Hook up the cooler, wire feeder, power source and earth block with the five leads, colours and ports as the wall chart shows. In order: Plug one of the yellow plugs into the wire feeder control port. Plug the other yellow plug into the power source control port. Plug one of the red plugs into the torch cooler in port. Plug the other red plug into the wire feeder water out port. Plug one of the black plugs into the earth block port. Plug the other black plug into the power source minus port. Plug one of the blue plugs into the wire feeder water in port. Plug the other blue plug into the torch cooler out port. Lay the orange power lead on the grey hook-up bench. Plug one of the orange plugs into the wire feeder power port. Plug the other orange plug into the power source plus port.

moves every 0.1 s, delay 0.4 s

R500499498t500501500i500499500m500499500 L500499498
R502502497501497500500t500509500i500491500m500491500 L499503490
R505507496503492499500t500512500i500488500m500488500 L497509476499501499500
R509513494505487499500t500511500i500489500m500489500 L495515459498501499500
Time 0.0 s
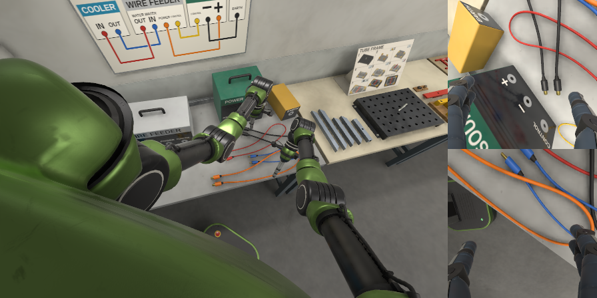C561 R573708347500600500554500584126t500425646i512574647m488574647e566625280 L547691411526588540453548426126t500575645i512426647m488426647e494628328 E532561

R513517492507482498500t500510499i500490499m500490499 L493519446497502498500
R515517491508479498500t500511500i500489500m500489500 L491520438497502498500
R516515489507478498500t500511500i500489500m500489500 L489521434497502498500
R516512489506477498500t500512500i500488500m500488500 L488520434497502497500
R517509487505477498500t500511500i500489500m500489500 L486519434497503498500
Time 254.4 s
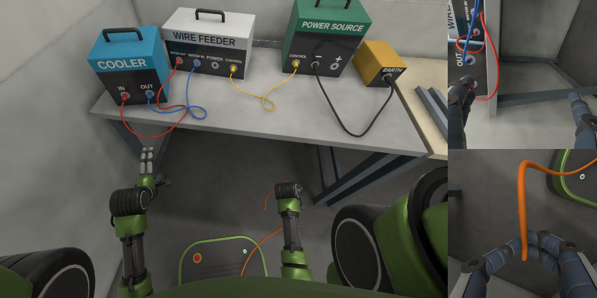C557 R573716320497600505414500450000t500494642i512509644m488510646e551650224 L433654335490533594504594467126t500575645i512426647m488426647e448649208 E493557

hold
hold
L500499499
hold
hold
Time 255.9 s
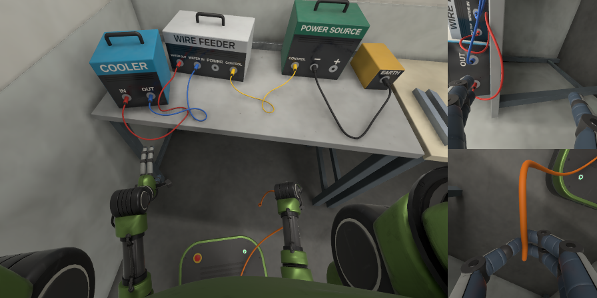C557 R573717320497600505414500450000t500494642i512509644m488510646e551649224 L433654335490533594504594467126t500575645i512426647m488426647e448648208 E493557

hold
hold
hold
hold
hold
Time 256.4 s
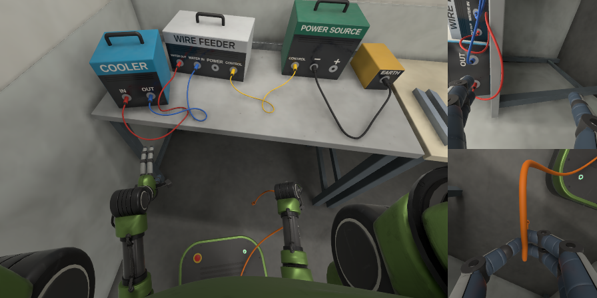C557 R573717320497600505414500450000t500494642i512509644m488510646e551649224 L433654335490533594504594467126t500575645i512426647m488426647e448648208 E493557

hold
hold
hold
hold
hold
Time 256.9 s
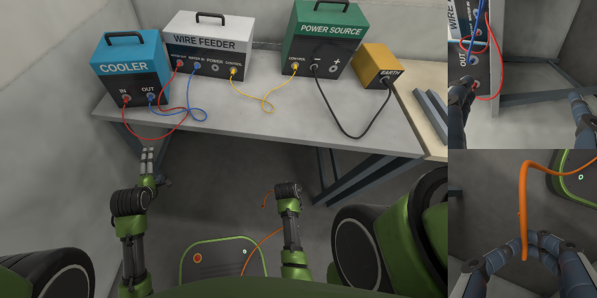C557 R573717320497600505414500450000t500494642i512509644m488510646e551649224 L433654335490533594504594467126t500575645i512426647m488426647e448648208 E493557

hold
hold
hold
hold
hold
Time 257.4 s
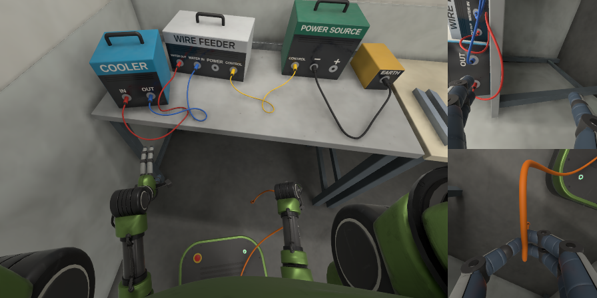C557 R573717320497600505414500450000t500494642i512509644m488510646e551649224 L433654335490533594504594467126t500575645i512426647m488426647e448648208 E493557

hold
hold
hold
hold
hold
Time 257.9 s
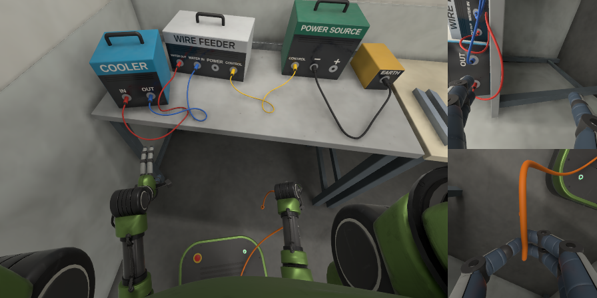C557 R573717320497600505414500450000t500494642i512509644m488510646e551649224 L433654335490533594504594467126t500575645i512426647m488426647e448648208 E493557

hold
hold
hold
hold
hold
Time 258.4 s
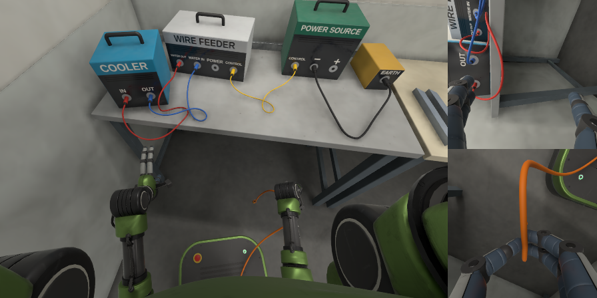C557 R573717320497600505414500450000t500494642i512509644m488510646e551649224 L433654335490533594504594467126t500575645i512426647m488426647e448648208 E493557

hold
hold
hold
hold
hold
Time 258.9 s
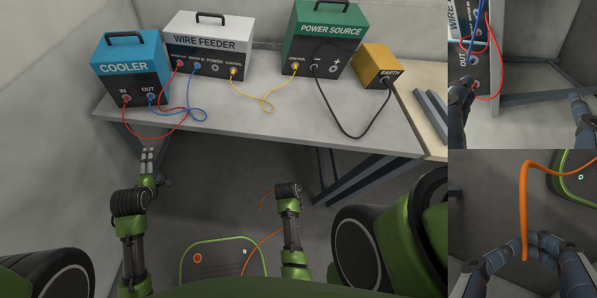C557 R573717320497600505414500450000t500494642i512509644m488510646e551649224 L433654335490533594504594467126t500575645i512426647m488426647e448648208 E493557

hold
hold
hold
hold
hold
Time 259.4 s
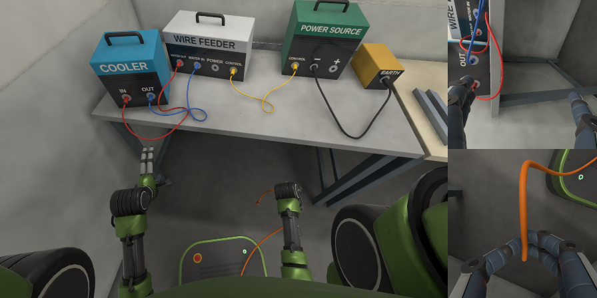C557 R573717320497600505414500450000t500494642i512509644m488510646e551649224 L433654335490533594504594467126t500575645i512426647m488426647e448648208 E493557

hold
hold
hold
hold
hold
